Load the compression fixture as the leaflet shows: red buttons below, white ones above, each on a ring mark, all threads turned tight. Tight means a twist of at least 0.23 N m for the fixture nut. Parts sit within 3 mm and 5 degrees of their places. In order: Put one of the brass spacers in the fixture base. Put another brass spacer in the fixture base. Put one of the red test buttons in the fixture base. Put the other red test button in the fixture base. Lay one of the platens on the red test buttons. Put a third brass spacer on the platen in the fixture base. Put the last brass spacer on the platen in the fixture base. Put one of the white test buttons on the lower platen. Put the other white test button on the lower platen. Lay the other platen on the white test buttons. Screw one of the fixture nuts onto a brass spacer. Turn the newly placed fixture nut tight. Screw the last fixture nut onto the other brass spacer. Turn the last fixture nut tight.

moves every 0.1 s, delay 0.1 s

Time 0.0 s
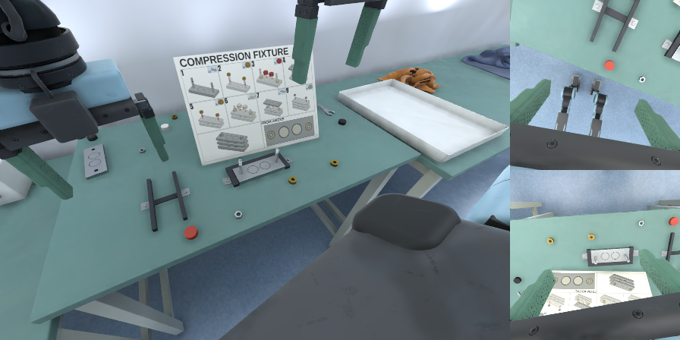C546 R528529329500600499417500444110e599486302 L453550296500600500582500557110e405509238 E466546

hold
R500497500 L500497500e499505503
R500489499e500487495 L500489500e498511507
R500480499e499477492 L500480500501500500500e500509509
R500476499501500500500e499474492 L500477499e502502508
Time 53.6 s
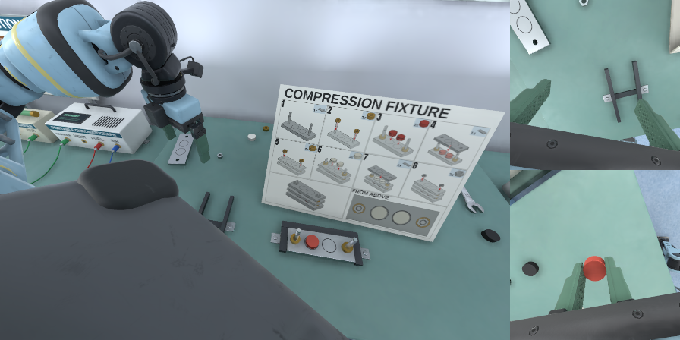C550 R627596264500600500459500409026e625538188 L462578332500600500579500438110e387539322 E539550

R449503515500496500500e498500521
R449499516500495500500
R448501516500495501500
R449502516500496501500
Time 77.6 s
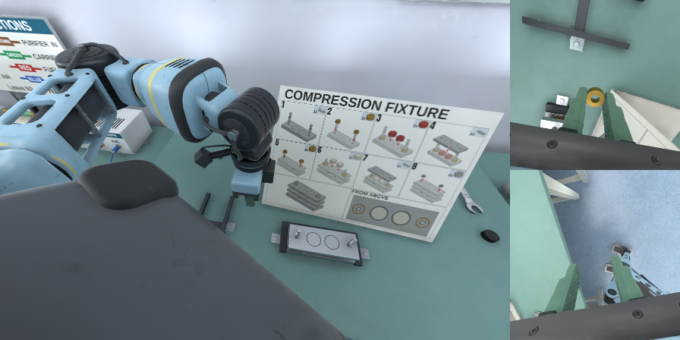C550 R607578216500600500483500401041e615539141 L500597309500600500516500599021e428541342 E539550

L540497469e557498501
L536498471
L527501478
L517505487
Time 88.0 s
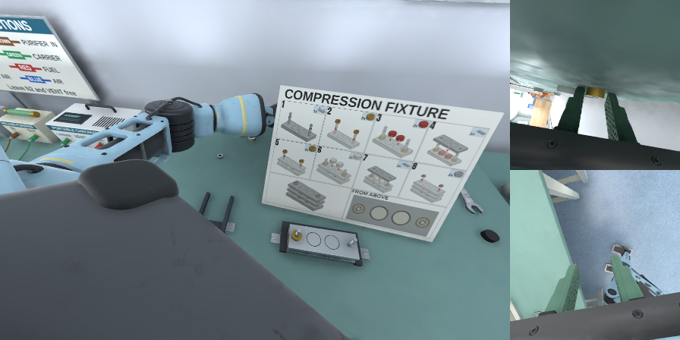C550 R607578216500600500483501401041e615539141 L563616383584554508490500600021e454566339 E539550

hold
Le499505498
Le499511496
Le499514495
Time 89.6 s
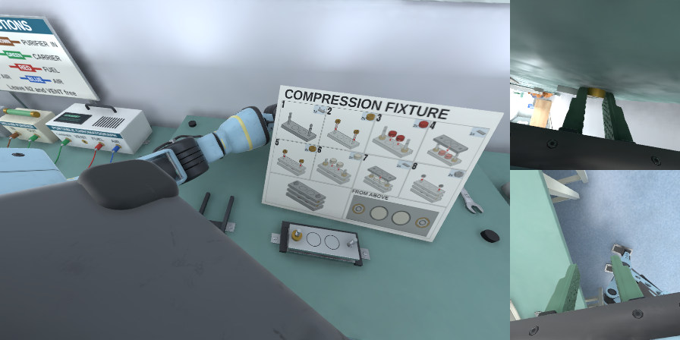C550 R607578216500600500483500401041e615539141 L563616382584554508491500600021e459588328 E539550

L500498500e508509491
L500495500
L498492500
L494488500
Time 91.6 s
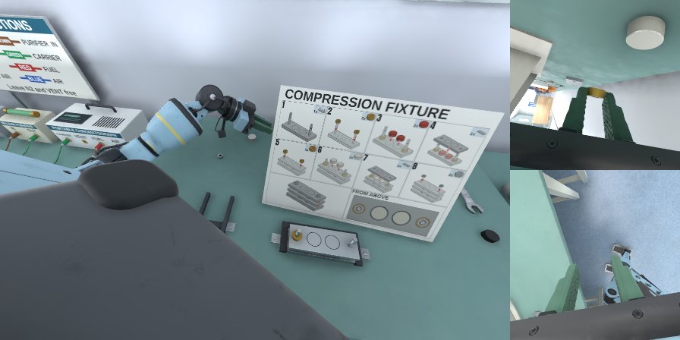C550 R607578216500600501483501401041e615539141 L514603383584554508490500600021e416589323 E539550

L542500490500498500500
L527500483500495500500
L501500478500492500500
L472501477500490500500
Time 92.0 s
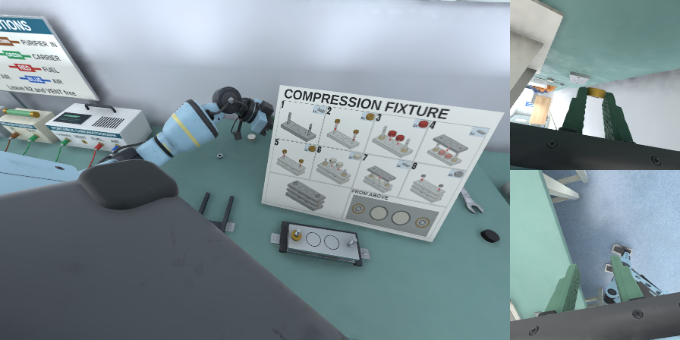C550 R607578216500600500483500401041e615539141 L527601377583554512485500599021e421591323 E539550

L454501479500489500500e446498476
L448500480500488500500e444492473
L450500480500488500500
L455501481500490500500e450479474
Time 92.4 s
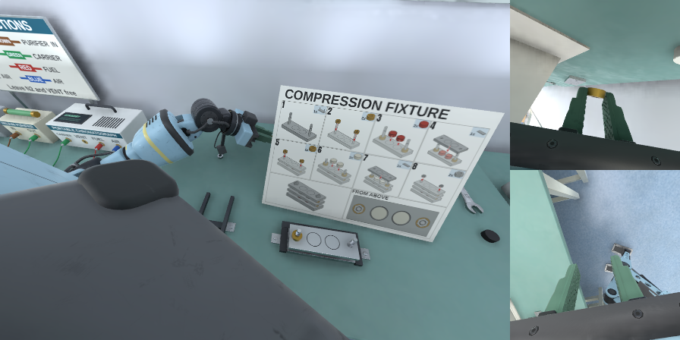C550 R607578216500600501483501401041e615539141 L508602368580554527468500595021e397588312 E539550

L459503483500491500500e460487470
L461514485500491500500e471503462
L466527488499492500500
L479531494500495500500
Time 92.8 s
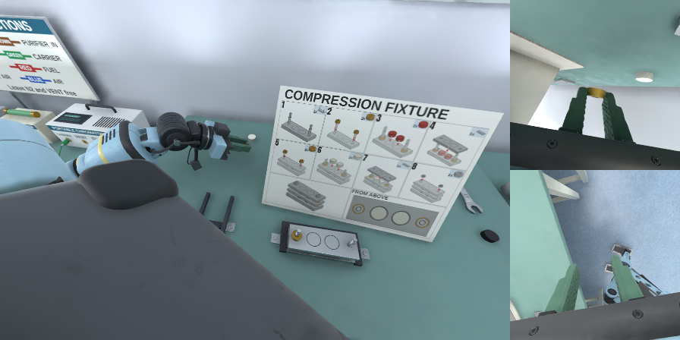C550 R607578216500600501483501401041e615539141 L492604361576554537457500590021e385586301 E539550

L492529499
L499521500
L500510500
L499503500
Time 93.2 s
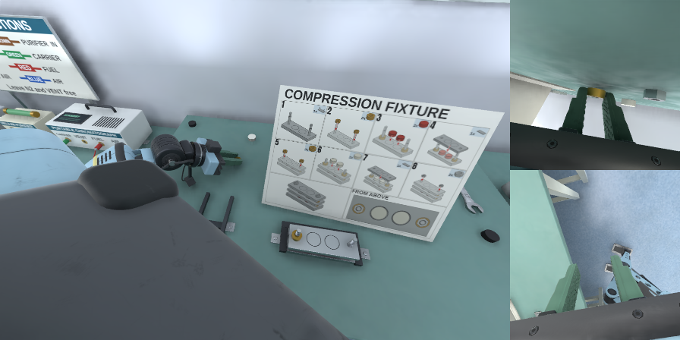C550 R607578216500600500483500401041e615539141 L487616359574554540453500588021e383590292 E539550

hold
hold
hold
L500501500500499500516
hold
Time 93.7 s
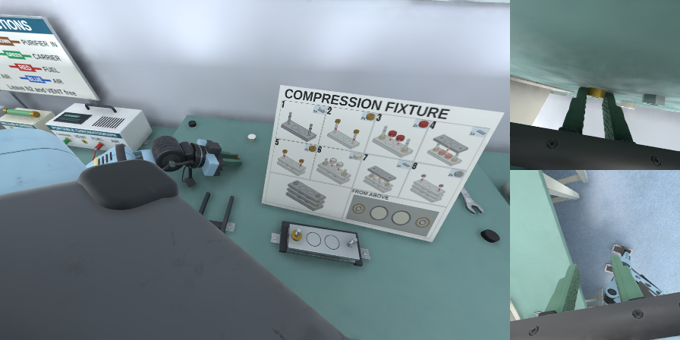C550 R607578216500600500483501401041e615539141 L487616359574554540453500588021e383591292 E539550

hold
hold
L501497500
L502489500
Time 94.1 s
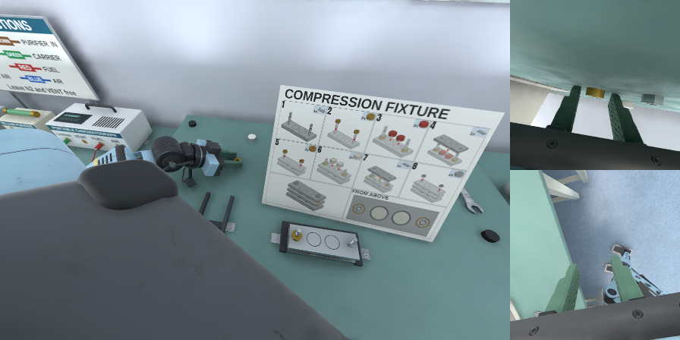C550 R607578216500600500483500401041e615539141 L487616359574554541452500588037e383591292 E539550

L503485501497501505500
L502488500493501513500
L501494500490500518500
L500499500489500521500
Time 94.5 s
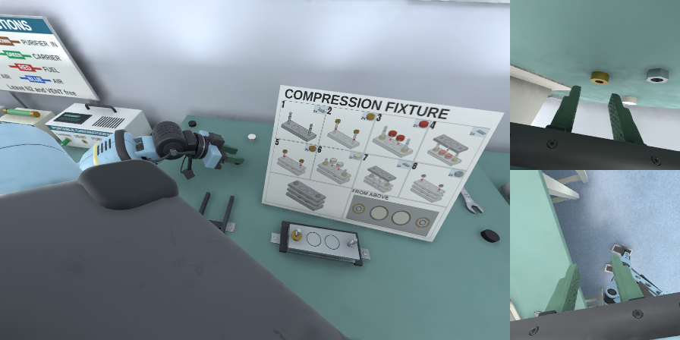C550 R607578216500600500483500401041e615539141 L488611359564568535452500588037e385584303 E539550

L498500500488500522500e522483539
L497500500488500522500
L498501499488500522500
L498501499488500522500
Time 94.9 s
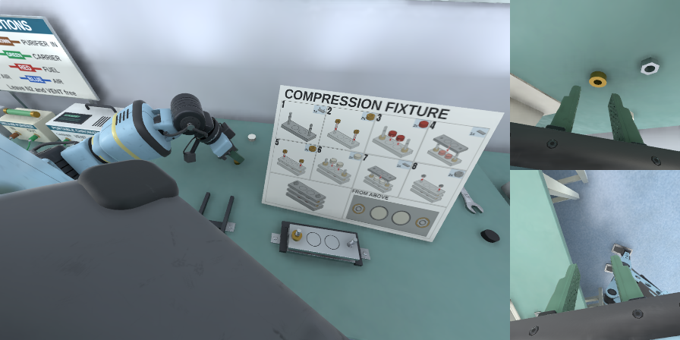C550 R607578216500600500483500401041e615539141 L487611359538590520452500588037e397579319 E539550

L498500499487500524500
L498500499485500527500
L499499499488500523500
L500499499494501512500
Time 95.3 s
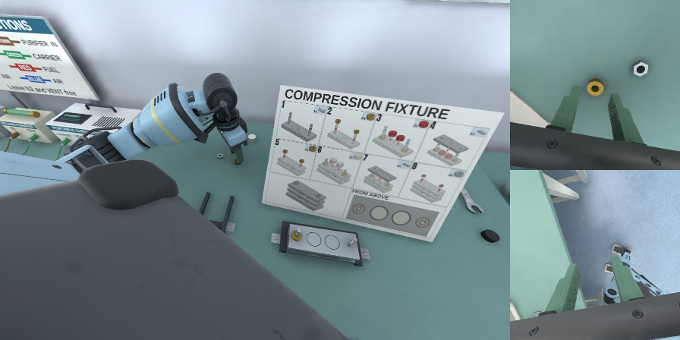C550 R607578216500600500483500401041e615539141 L486611358503600501452500588037e416580329 E539550

hold
L499500500
hold
L501504500e497496501
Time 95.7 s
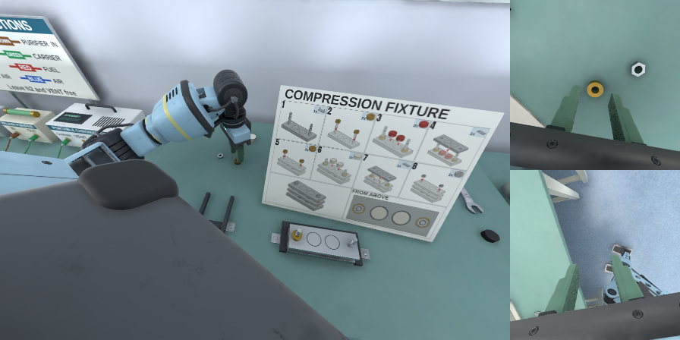C550 R607578216500600500483501401041e615539141 L486611358500600500453500588037e418580330 E539550

L500511500e493493501
L499514500e493494500
L499514500e494496500
L500510500e496497500
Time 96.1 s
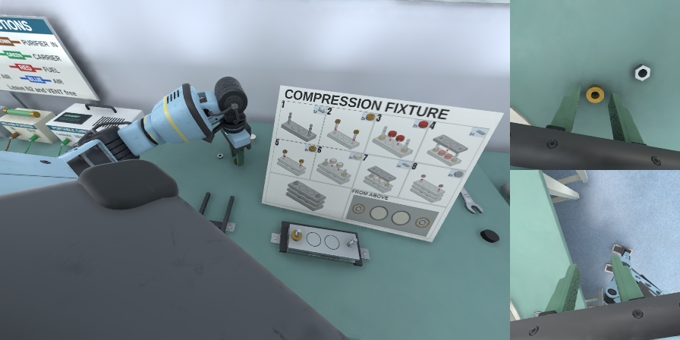C550 R607578216500600500483500401041e615539141 L486617358500600500453500588037e416578330 E539550

hold
L500501501
L500501500
hold
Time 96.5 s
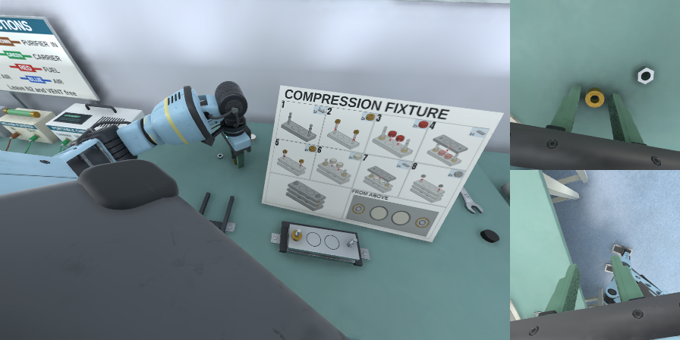C550 R607578216500600500483501401041e615539141 L486618359500600500452500588037e415577330 E539550

L500500500501500500463
L500500500
hold
hold
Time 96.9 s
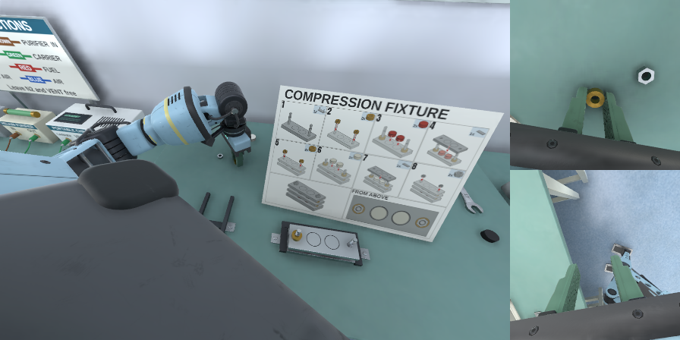C550 R607578216500600500483500401041e615539141 L486618358500600501452499588021e415577330 E539550

L500493500e500494503
L500481500e498485507
L493472494e490476507
L482469483e477472501
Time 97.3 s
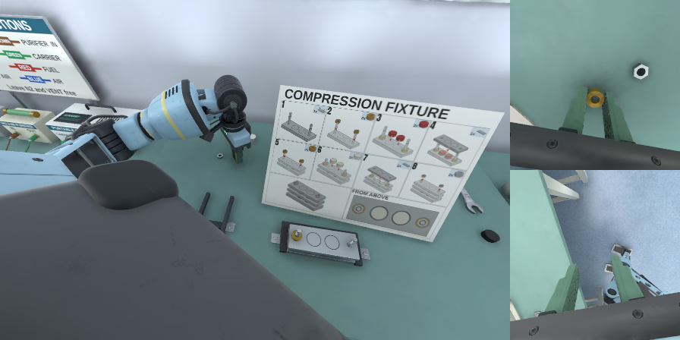C550 R607578216500600500483500401041e615539141 L484611357500600501452499588021e413571332 E539550

L471474474e466473493
L464486468499500500500
L460495464
L460497463
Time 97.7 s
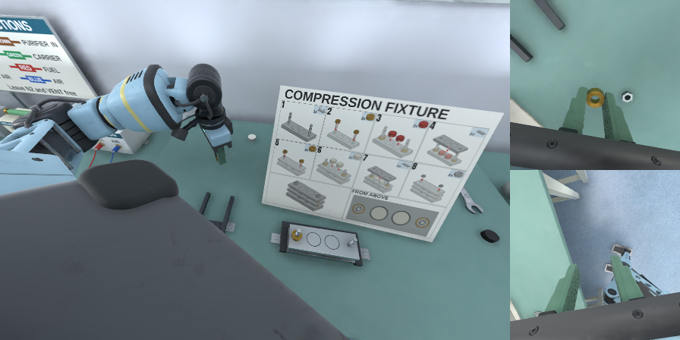C550 R607578216500600500483500401041e615539141 L470604344500600501452499588021e396559326 E539550

L468496461
L482494457
L504494460499501500500
L528495469499504500500
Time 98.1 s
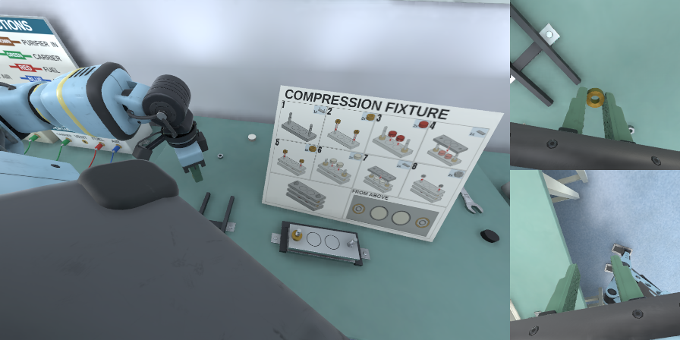C550 R607578217500600501483501401041e615539142 L463601327500600501453499588021e386548321 E539550

L544496476499507500500e553555530
L550496479500510500500e563543531
L551496479500511500500e566522529
L550496478500511500500e565505525
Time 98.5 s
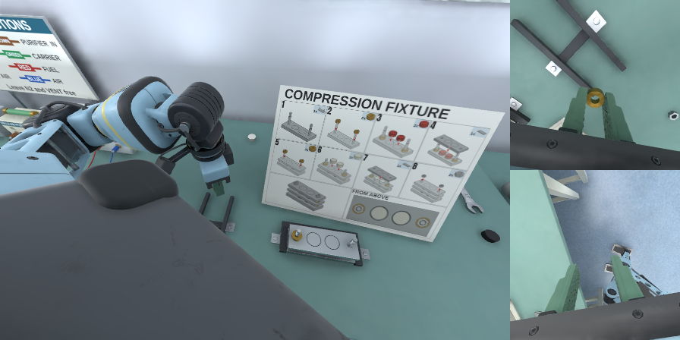C550 R607578216500600500483500401041e615539141 L483599317500600500465500594021e411565333 E539550

L549496478500512500500e564494521
L549495479500512500500e561486517
L549496479500511500500e559480513
L549496479500511499500e557477508
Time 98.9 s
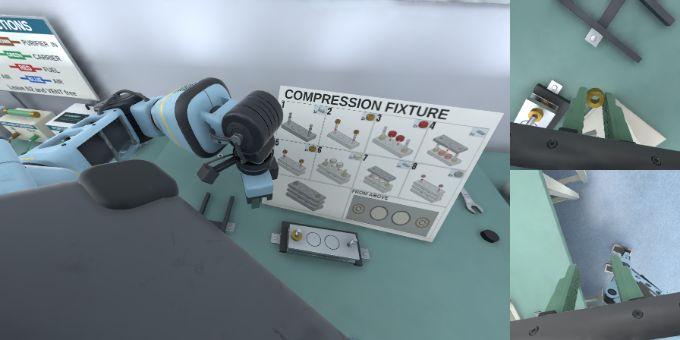C550 R607578216500600500483500401041e615539141 L505598308499600501482499598021e439560341 E539550

L549497479499511499500e555478503
L549497479499511499500e555481497
L549498479500512499500e554490491
L550499479500512499500e553496486
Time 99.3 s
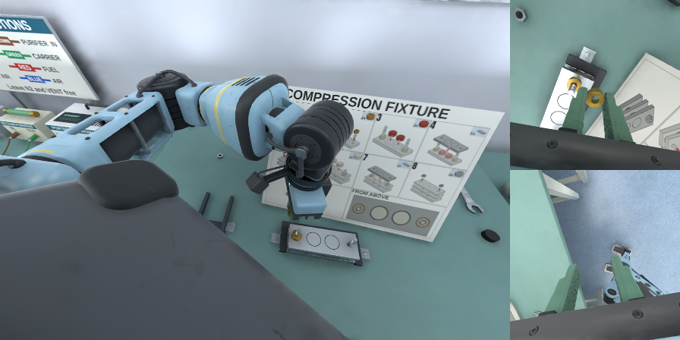C550 R607578216500600500483500401041e615539141 L527596299500600501499499600021e463553340 E539550

L548500479500511500500
L546499481500510499500
L537501485500508499500
L523505490
